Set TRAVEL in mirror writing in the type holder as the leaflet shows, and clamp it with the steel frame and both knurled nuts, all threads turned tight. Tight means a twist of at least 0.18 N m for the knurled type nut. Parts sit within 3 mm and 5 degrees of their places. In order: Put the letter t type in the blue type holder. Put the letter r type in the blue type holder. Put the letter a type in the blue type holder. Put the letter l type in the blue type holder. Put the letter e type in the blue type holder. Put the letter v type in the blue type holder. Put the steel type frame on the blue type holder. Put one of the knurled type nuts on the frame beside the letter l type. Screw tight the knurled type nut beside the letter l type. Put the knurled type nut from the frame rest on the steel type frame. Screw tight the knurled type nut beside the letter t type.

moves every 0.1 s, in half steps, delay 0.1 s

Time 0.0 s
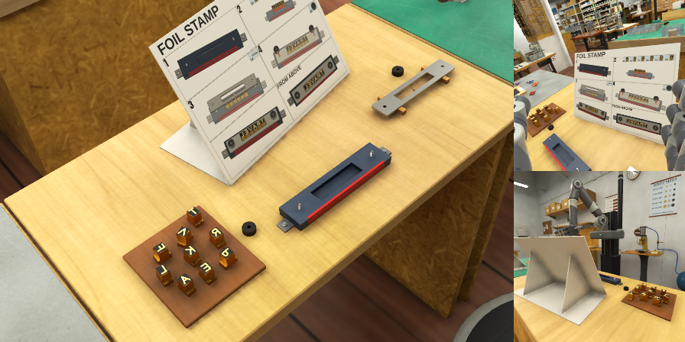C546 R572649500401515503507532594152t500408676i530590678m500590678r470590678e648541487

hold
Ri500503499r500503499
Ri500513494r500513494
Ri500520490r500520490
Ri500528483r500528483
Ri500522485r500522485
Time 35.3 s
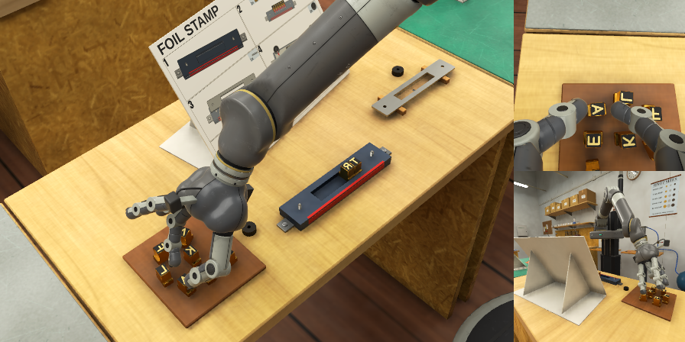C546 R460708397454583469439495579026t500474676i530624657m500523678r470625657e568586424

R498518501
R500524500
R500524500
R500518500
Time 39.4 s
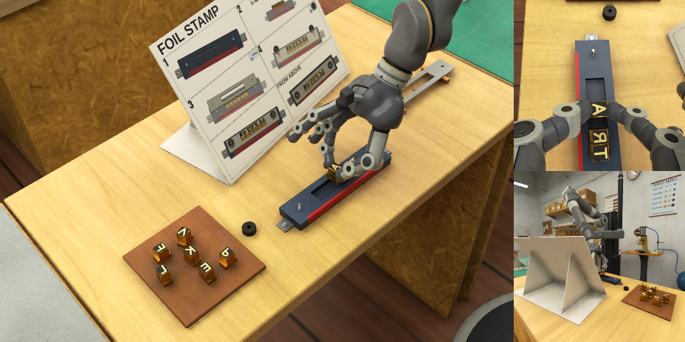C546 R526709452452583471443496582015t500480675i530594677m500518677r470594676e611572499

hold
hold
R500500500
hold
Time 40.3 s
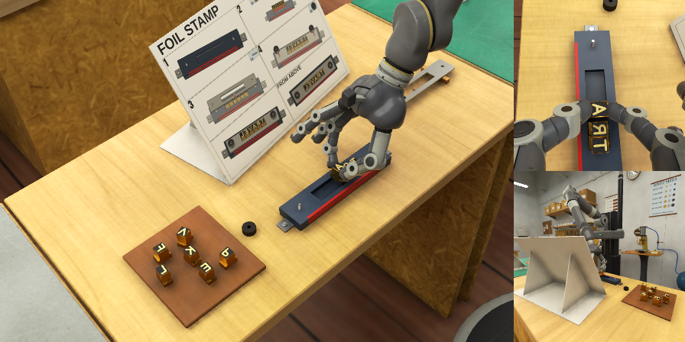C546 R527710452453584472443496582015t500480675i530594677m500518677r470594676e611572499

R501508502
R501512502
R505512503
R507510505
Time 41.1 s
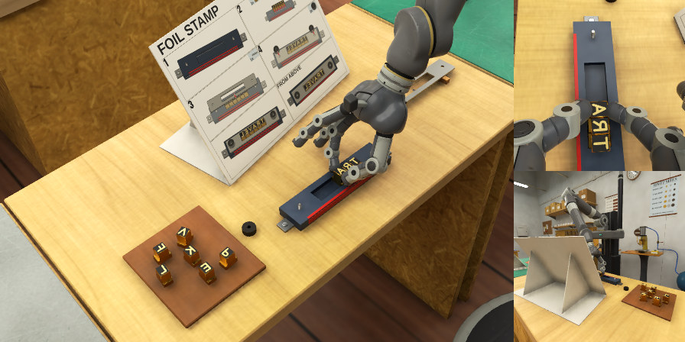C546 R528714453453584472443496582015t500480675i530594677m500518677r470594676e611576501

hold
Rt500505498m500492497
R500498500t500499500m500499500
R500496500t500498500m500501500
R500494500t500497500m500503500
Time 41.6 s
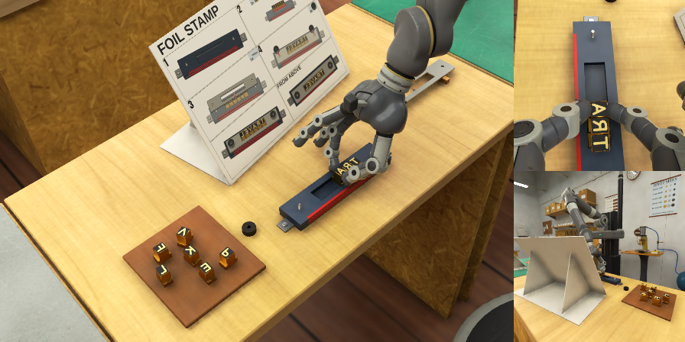C546 R528713453453584472443496582018t500478675i530594677m500519677r470594676e611576501

R500490500
R497484497i500502499r500502499
R482480489497500503500i500513494m500502500r500512494
R465478477494500505500t500499500i500517491r500516491
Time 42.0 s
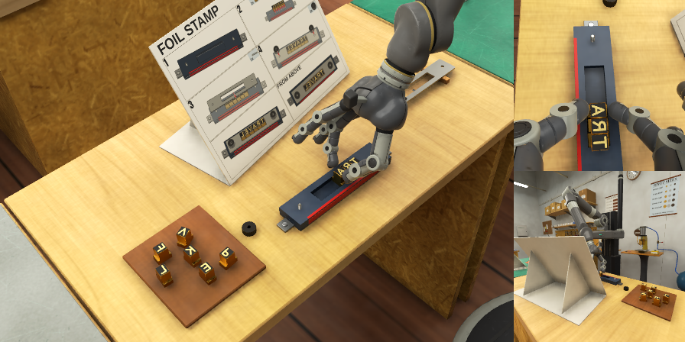C546 R526710452453583471443496582022t500476675i530598675m500521677r470597675e611573499

R443480462494498508500i500516490m500502501r500521488
R425486449493496511500i500513491r500515491
R408492439493496511500t500499501i500513490r500510493
R403496436492498509500i500511491r500508493
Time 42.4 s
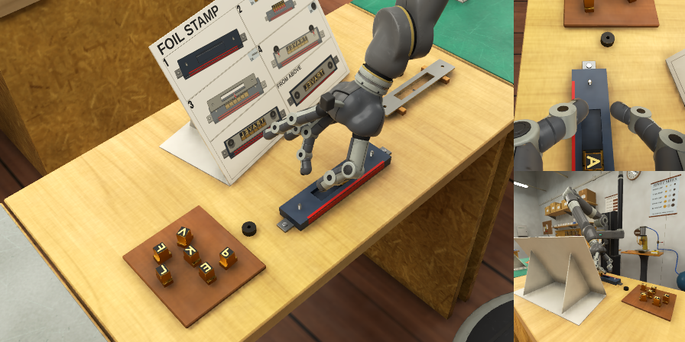C546 R510707442448578466441496581025t500475675i530617663m500523678r470618663e603578497

R399498434495498507500r500507494
R399498434500496503500r500505496
R407498437502496499500
R414496442503498497500i500501499
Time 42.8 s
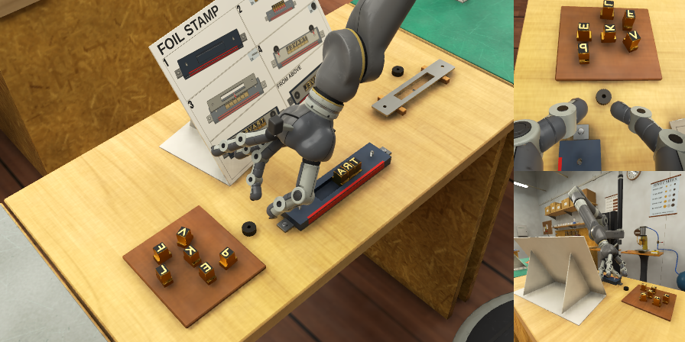C546 R488707427448577463439497579026t500474676i530624657m500523678r470624657e586581479

R420494447507498496500e439492386
R426494450508498493500e448498384
R428494453509500492500e455506386
R427494452511500491500e460518389
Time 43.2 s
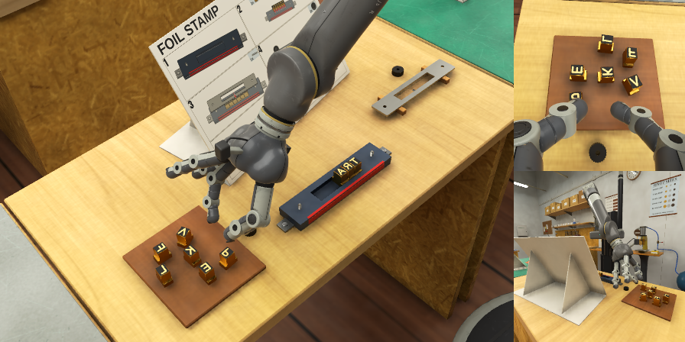C546 R471706416453581465438497578026t500474676i530625657m500523678r470624657e574581454

R427496452512498490500e462536391
R427498452514498488500e467550394
R435502458514498488500e471564404
R445506463512498490500
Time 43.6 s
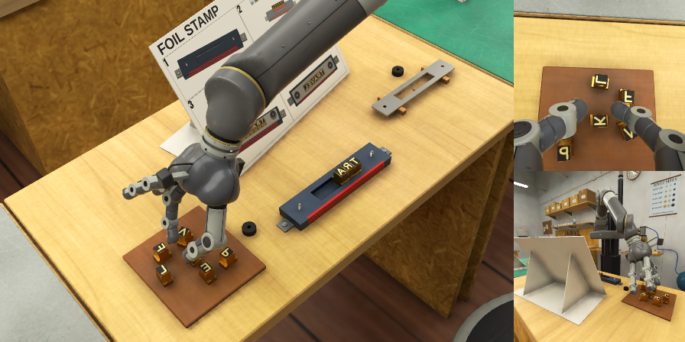C546 R455706406462588472436496576026t500474676i530625657m500523678r470624657e566593432

R460508471509498492500
R474508482506500498500
R488506492
R496502498501500502500
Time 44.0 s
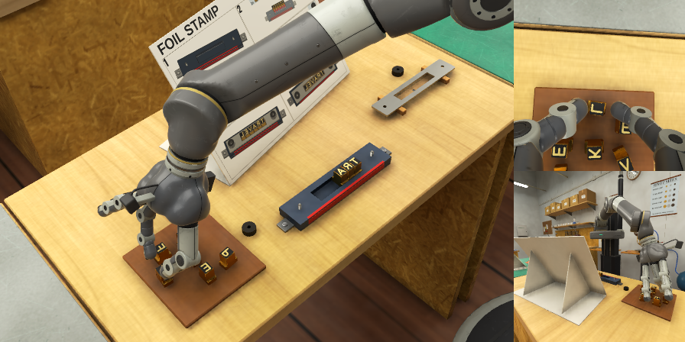C546 R449708402465591476435496576026t500474676i530625657m500523678r470624657e563604424

hold
hold
hold
R503502500
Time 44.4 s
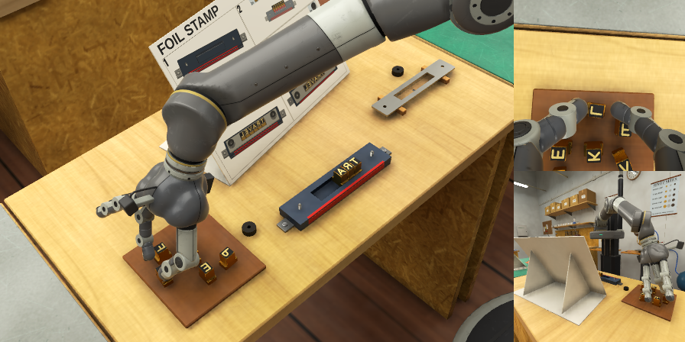C546 R449708402465591476435495576026t500474676i530625657m500523678r470624657e563605424

R503508500
R502516499
R502520499
R502520499
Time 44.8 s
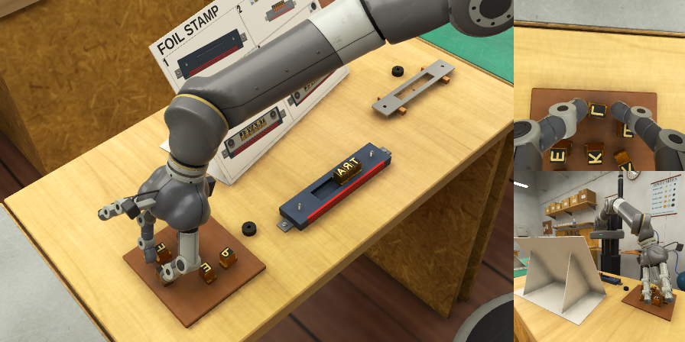C546 R450711401465591476435495576026t500474676i530625657m500523678r470624657e563606424

R500516500
R501512502
R501506502
R500502500
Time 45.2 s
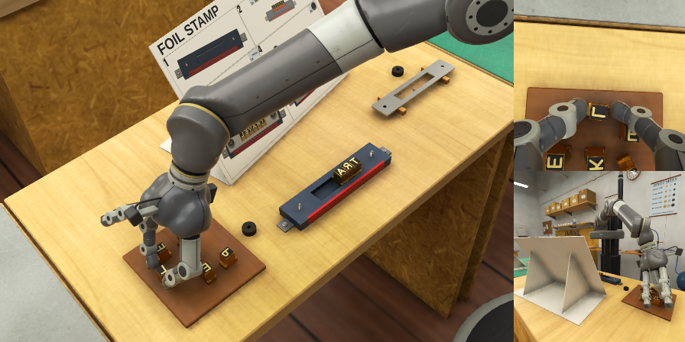C546 R450714402465591476435495576026t500474676i530625657m500523678r470624657e563608424

hold
hold
hold
Rt500506500m500495500
hold
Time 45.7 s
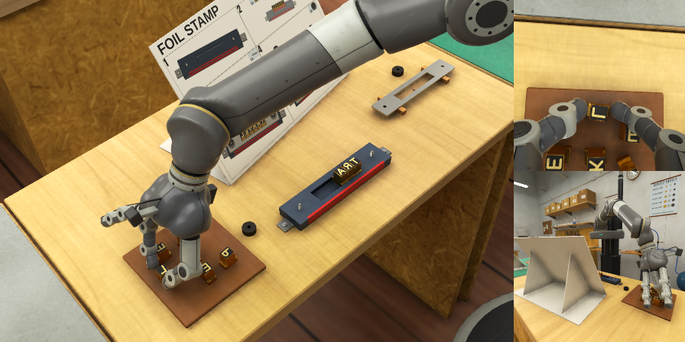C546 R450714401465591476435495576024t500475676i530625657m500522678r470624657e563609424

Rm500495500
Rt500504498i500499501m500495498r500499501
Rt500507497i500495505m500489496r500494505
Rt500510496i500493506m500484494r500493506
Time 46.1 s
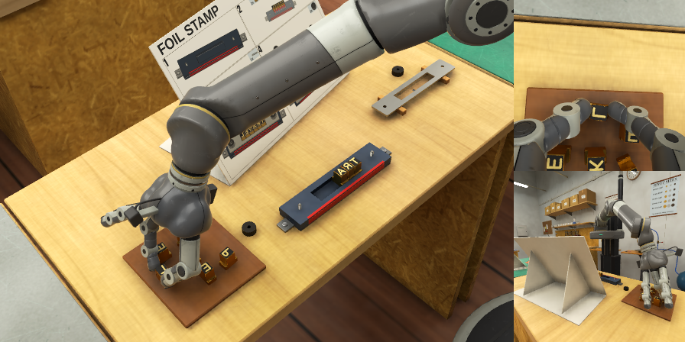C546 R450714401465591476435495576016t500479676i530624658m500519678r470623658e563609424

R500494500i500493506m500485494r500492506
R501488502t500510496i500492506m500484493r500492506
R501476502t500511496i500492506r500492506
R505462503498500501500i500492506m500484494r500492505
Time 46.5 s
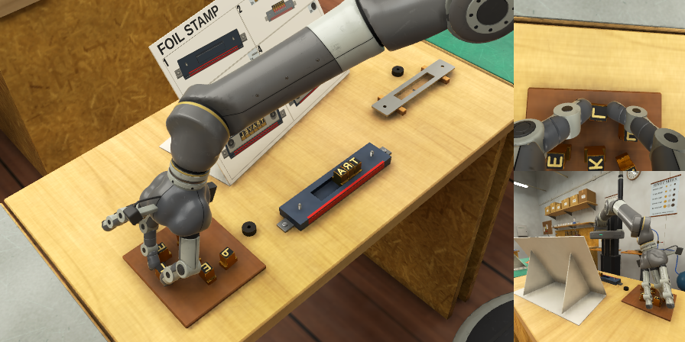C546 R450712402465591476435495576015t500480676i530614666m500518678r470613666e563607424

R518456511495500504500i500492505r500492505
R534460524492498507500i500492505m500483494r500492505
R552474537489498509500t500511496i500493504r500492505
R567490545488498510500i500493504r500492505
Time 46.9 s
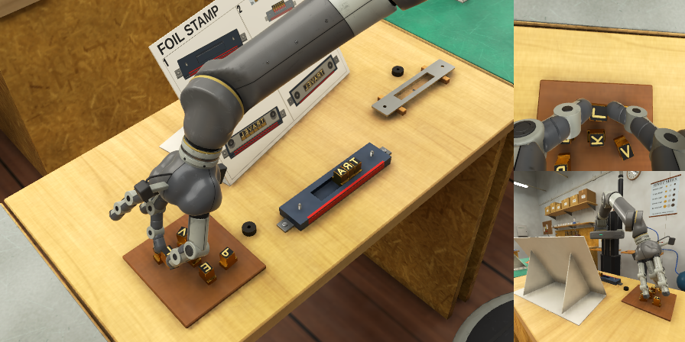C546 R456704406460587471435495576015t500480676i530605672m500518678r470604672e567590433

R578500549488498510500m500484493r500493503
R585504553489498509500t500510497i500496502m500485494e538454609
R593506560491496508500t500509497i500497501m500486495r500497501e545464608
R599506563494496505500i500497501r500498501e551474609
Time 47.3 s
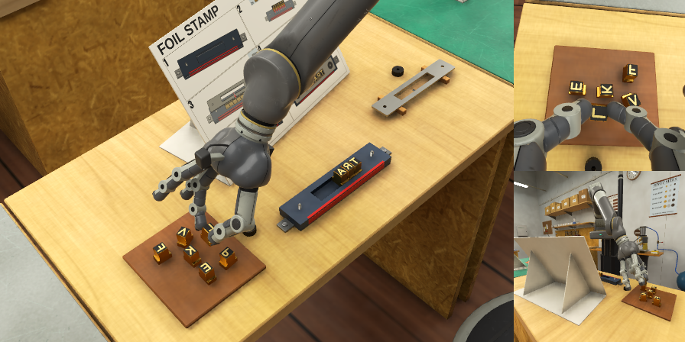C546 R475704418454581465434495575015t500480676i530599675m500518678r470596675e576578457

R600506564497496500500i500497501m500487495
R600506564502496496500t500508497i500497501
R599508563503496492500m500488495
R596510560508496488500
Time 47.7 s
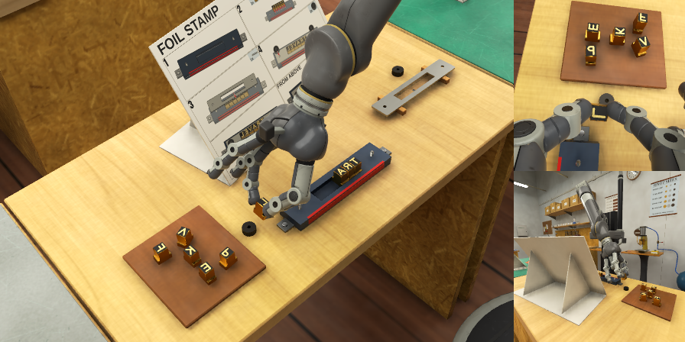C546 R497705432456582465432495573015t500480676i530595676m500518678r470595676e588572475

R592510558513496484500
R577512550513498484500
R559514539512498487500
R539514527508498491500
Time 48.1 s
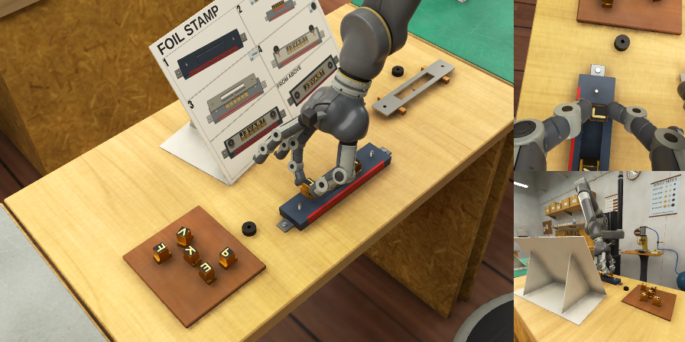C546 R515708442464589472430495571015t500480676i530595676m500518678r470595676e593564473

R520512514505500493500
R507508508t500509497m500487495
hold
R500500500
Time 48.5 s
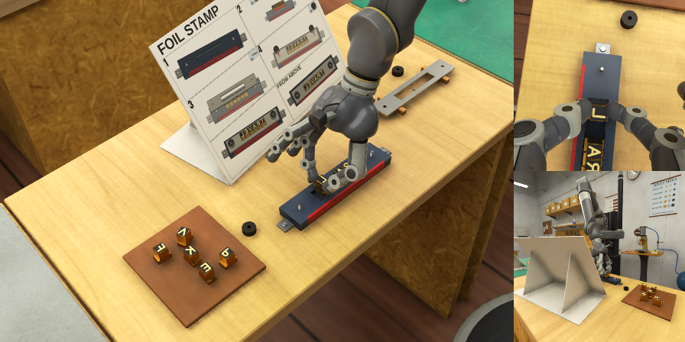C546 R518710444467590473430495571015t500480676i530595676m500518678r470595676e592563472

hold
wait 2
R501500502
R501502502
R500506500
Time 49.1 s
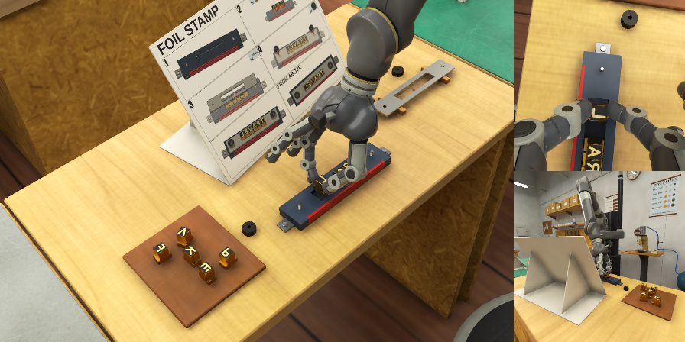C546 R518710444467591474430495571015t500480676i530595676m500518678r470595676e592564472

R497508500
R497510497
R496510495
R495510494
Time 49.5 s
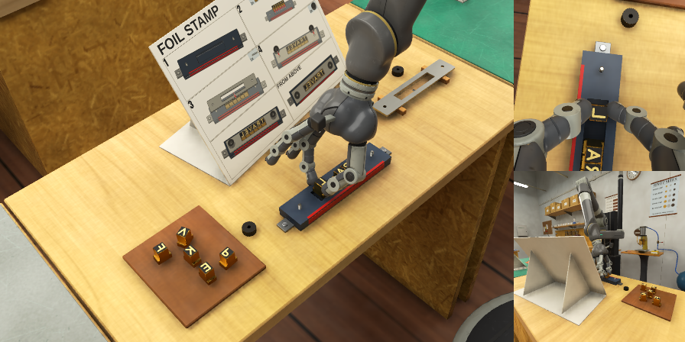C546 R517712444467591474430495571015t500480676i530595676m500518678r470595676e591565472

R496506495
R499502498
R500500500
hold
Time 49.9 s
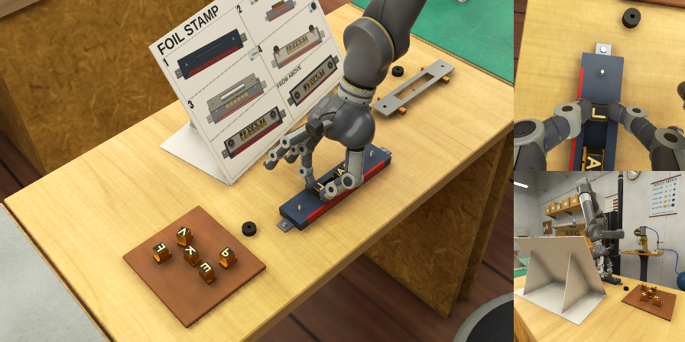C546 R516714443467591473430495571015t500480676i530595676m500518678r470595676e590566472

hold
Rt500505498m500492497
R500498500t500501500m500499500
R500496500t500499500m500501500
R499494498t500497500m500502500
R496492495t500496500m500503500
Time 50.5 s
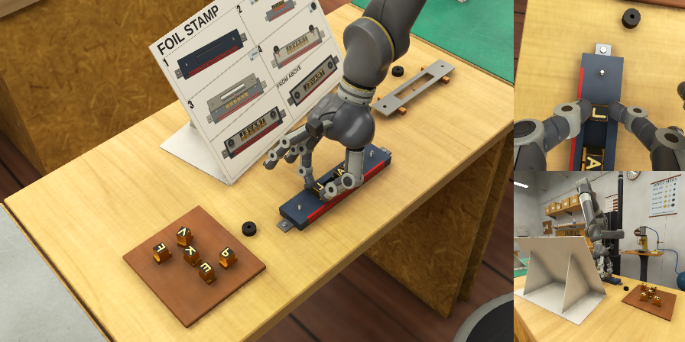C546 R516713443467591474430495571018t500479676i530595676m500520678r470595676e590566471

R489490491498502501500
R475488477495506507500i500507497r500507497
R456486461491510511500i500518490m500502500r500517491
R436490444487514516500t500499500i500520488r500519489
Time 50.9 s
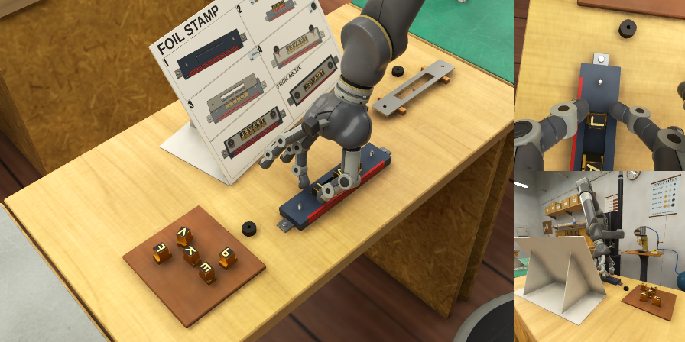C546 R512711439463589472433495574024t500475676i530598675m500522678r470598675e590567472

R420494429486516520500i500518488r500516489
R415496422484518521500i500513490r500513490
R411496421485518523500i500509493r500510492
R411496421487518525500i500506495r500507494
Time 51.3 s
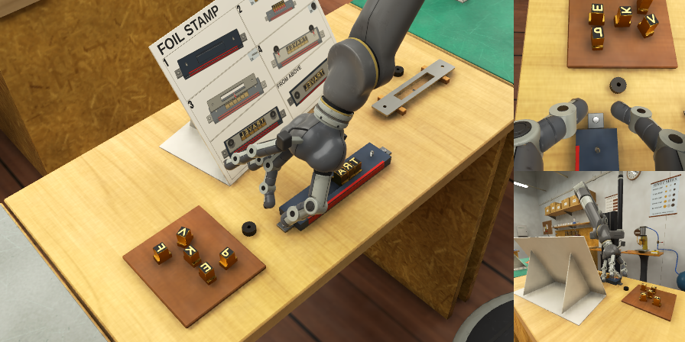C546 R494709424448579469443495582026t500475676i530620661m500524678r470619662e585581478

R413498419487518525500r500504497
R420498429488518523500r500502498
R432498439490514522500r500501499
R452498457493510516500
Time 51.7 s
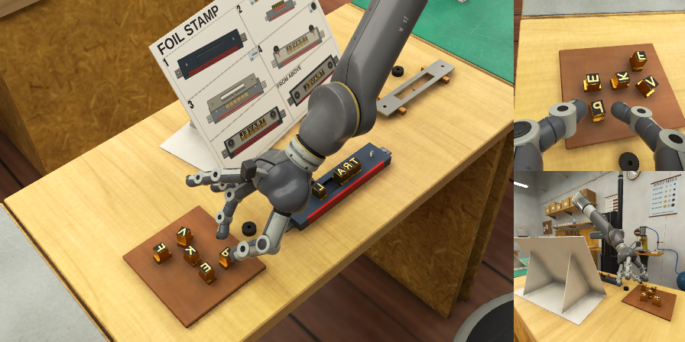C546 R475708407432567470455494589026t500474676i530624657m500524678r470624658e578601479

R472500474496508511500r500504496
R488500486498504507500r500505496
hold
Rr500503497
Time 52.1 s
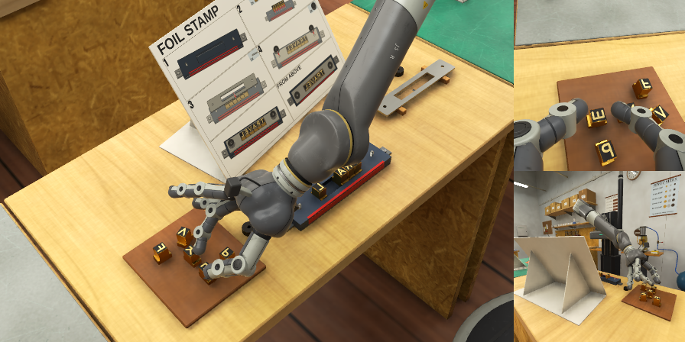C546 R469708402427562472459493591026t500474676i530624657m500524678r470623658e577608478

hold
hold
hold
R500504500498500501500
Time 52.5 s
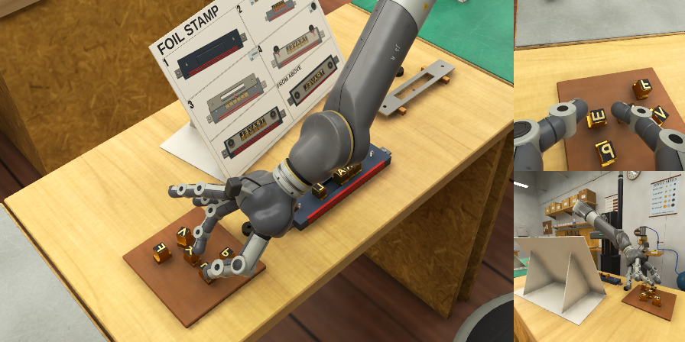C546 R469708402427562472459493591026t500474676i530624657m500524678r470625657e577608479

R499508498
R497516500e500522503
R500522500e500528503
R500522500e500526503
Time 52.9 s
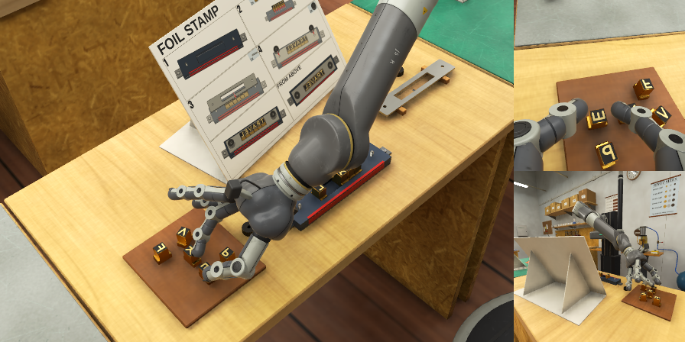C546 R469711402426561471459493591026t500474676i530624657m500524678r470625657e577613479

R500516500
R500510500
R502508499
R500502500
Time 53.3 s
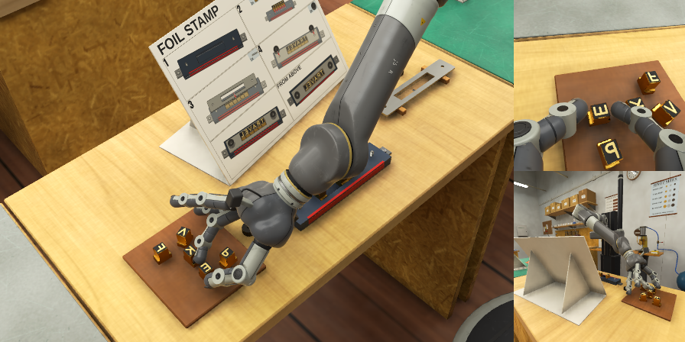C546 R469714402426561471459493591026t500474676i530624657m500523678r470625657e577616479

hold
hold
Rt500506500m500494500
hold
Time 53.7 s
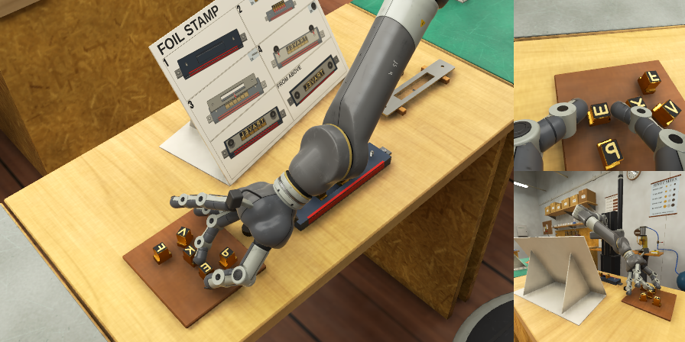C546 R469715402426561471459493591024t500475676i530624657m500523678r470625657e577616479

hold
Rt500503499i500499501m500495498r500498501
Rt500507497i500494505m500489495r500493506
Rt500509496i500493506m500485494r500493506
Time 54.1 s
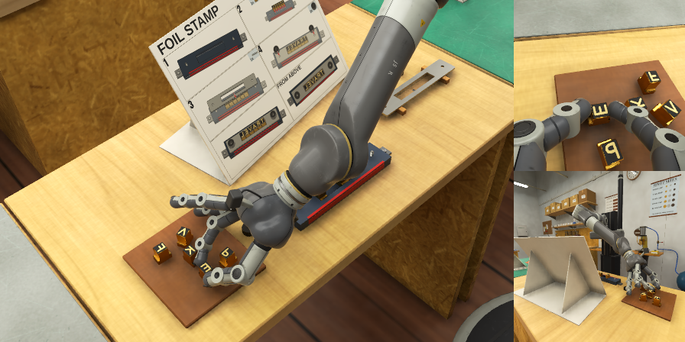C546 R469715402426561471459493591017t500479676i530623658m500519678r470622658e577616479

R501496502i500492506m500487495r500492506
R501488502t500510496i500492506m500486494r500492506
R504474505i500492506m500485494r500492506
R511460509t500511496i500492505m500484494r500492505
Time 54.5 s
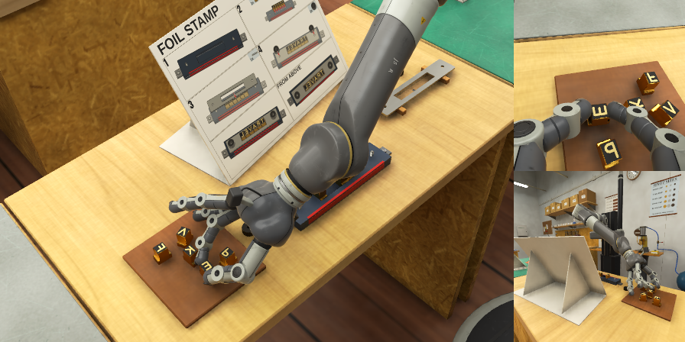C546 R469712402426561471459493591015t500479676i530613666m500518677r470613666e578613480

R524446522i500492505r500492505
R540438534500498500500i500492505r500492505
R556434550500496500500i500492505r500492505
R568434561500496500500i500492504r500492504
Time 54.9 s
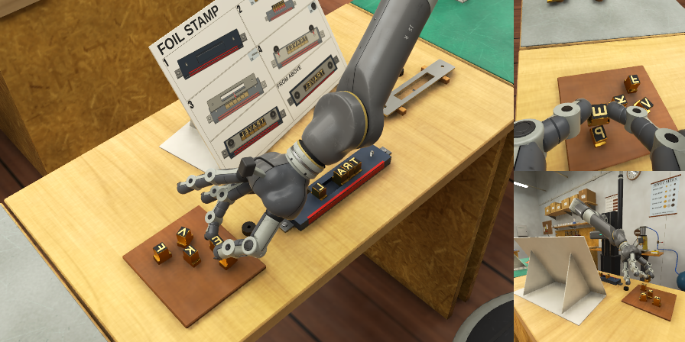C546 R478699410426561471458493590015t500479676i530603672m500518677r470603672e585600488

R576436567500496500500i500494503r500493504
R577436568499494498500i500495502r500494503
R577436568i500496502
R577438568500496500500
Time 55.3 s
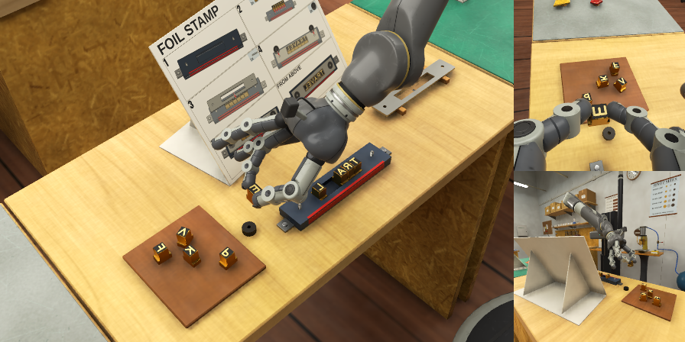C546 R495685424427561469456493589015t500479676i530596675m500518677r470596676e604584500

R575444563500494500500
R569454559
R557476551500496500500
R544502539
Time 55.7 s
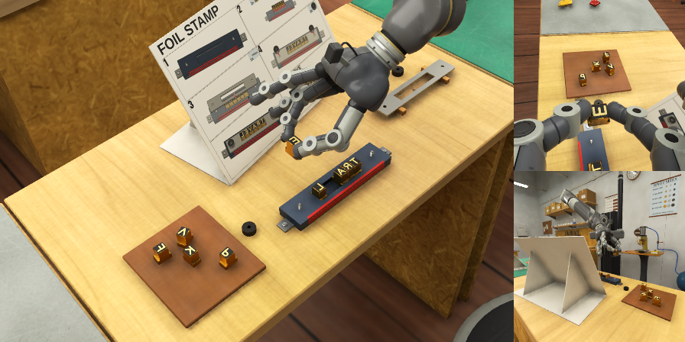C546 R510675437428561467453492588015t500479676i530595676m500518677r470595676e624574507

R530528529499498498500
R521548521499498498500
R516558515
R516560515e512570532
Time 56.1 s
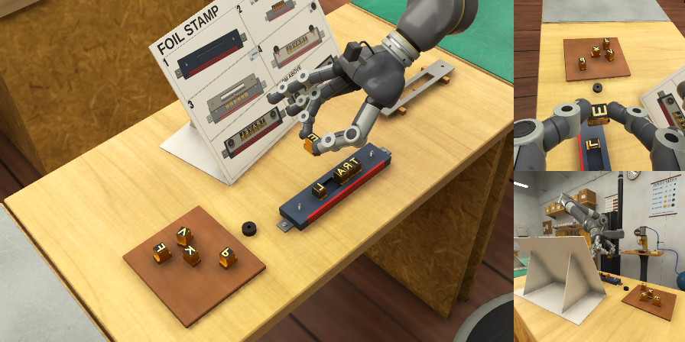C546 R515684442429561465452493587015t500479676i530595676m500518677r470595676e628583513

R517560514e515570530
R517560514500498500500e511564522
R517560514e510558518
R516560513
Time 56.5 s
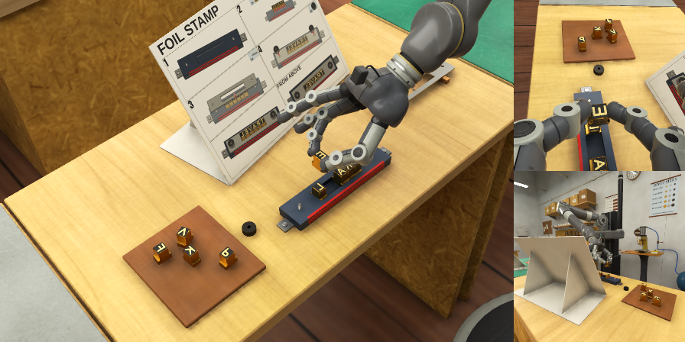C546 R519698445429561465451493587015t500479676i530595676m500518677r470595676e631598519

R516556513
R513550512
R511538509
R508524506
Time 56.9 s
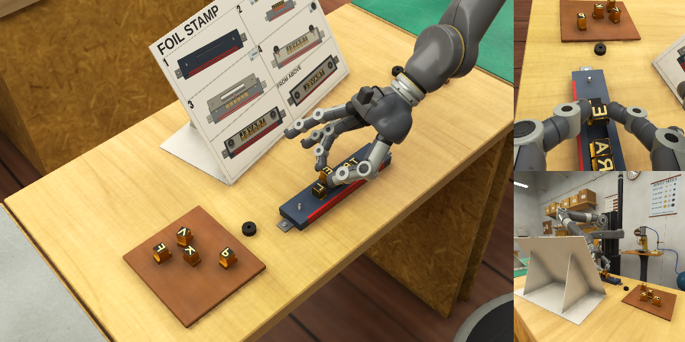C546 R522709448429561465451493587015t500479676i530595676m500518677r470595676e634609521

R505514503
hold
hold
hold
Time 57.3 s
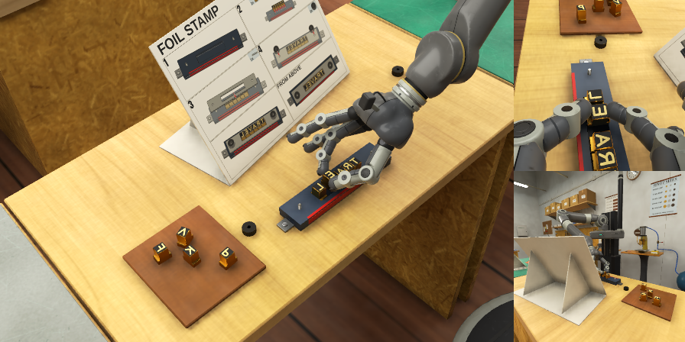C546 R522711448429561465451493587015t500479676i530595676m500518677r470595676e635611521

R500500500500498500500
hold
R500502500
R499504498
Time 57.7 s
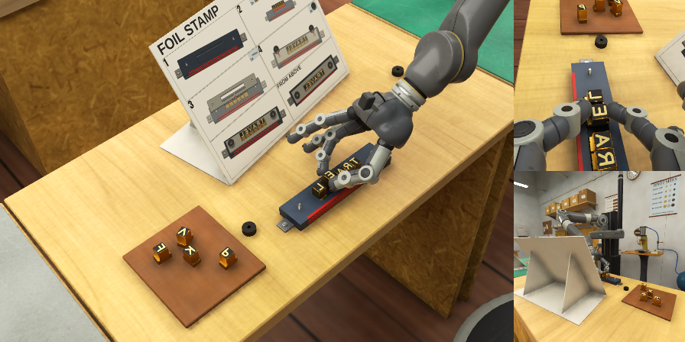C546 R522711448429561464450493587015t500479676i530595676m500518677r470595676e635611521

R497508497
R495510497
R493508495t500512495m500485495
R493506495
